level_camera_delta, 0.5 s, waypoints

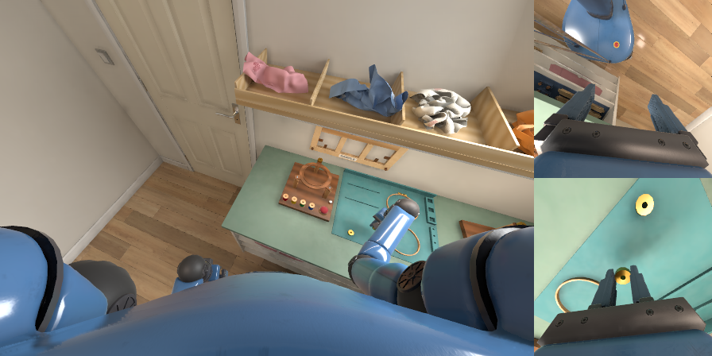R 528 849 272, 0 100 0, -58 0 81, 27. L -212 789 61, 0 100 0, -100 0 0, 94. Base. Camera 1735, 0 84 55, 100 0 0

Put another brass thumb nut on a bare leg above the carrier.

R410433563500432500490 L500500500 B500500500
